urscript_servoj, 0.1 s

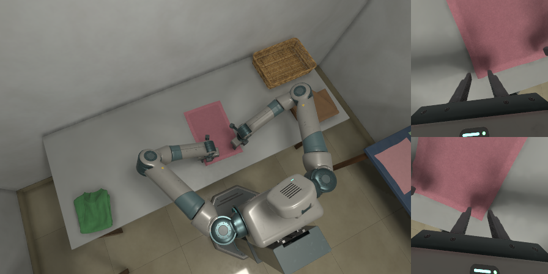R joints 92 26 -123 120 74 -62 84, 461 -110 57, 0 0 -100, 24 -97 0, 49. L joints 90 28 -121 121 72 -64 84, 457 113 56, 0 0 -100, -24 -97 0, 49. Torso joints 774. Base. Camera 149 310 1519, 29 -16 -94, -42 -91 3
servoj([1.6042, 0.4579, -2.1484, 2.1031, 1.2878, -1.0754, 1.4656]) # right
rq_move(158) # right
servoj([1.5669, 0.4838, -2.1035, 2.1204, 1.2622, -1.1248, 1.4715]) # left
rq_move(157) # left
set_torso([0.774])
set_base([0.000, 0.000, 0.0000])

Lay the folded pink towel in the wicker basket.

servoj([1.6235, 0.4535, -2.1651, 2.0700, 1.3179, -1.0505, 1.2434]) # right
servoj([1.5950, 0.4659, -2.1301, 2.0782, 1.2975, -1.0870, 1.2414]) # left
set_torso([0.773])
